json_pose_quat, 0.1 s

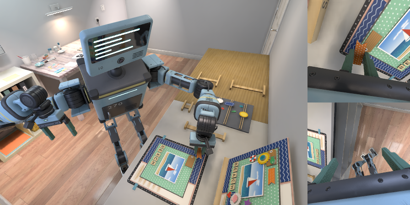R 302 -338 246, 21 13 -97, -48 -85 -22, 110. L 594 220 77, -4 -1 -100, -60 -80 4, 23. Base. Camera 958 -168 819, -71 32 -63, 46 89 -7
{"right": {"position": [0.302, -0.338, 0.246], "rotation": [0.089, -0.958, 0.260, -0.088], "gripper": 0.110}, "left": {"position": [0.594, 0.220, 0.077], "rotation": [0.014, 0.949, -0.314, -0.018], "gripper": 0.023}, "base": [0.000, 0.000, 0.000]}

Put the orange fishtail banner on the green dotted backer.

{"right": {"rotation": [0.090, -0.957, 0.260, -0.088]}, "left": {"position": [0.615, 0.162, 0.069], "rotation": [0.005, 0.918, -0.397, -0.007], "gripper": 0.021}}
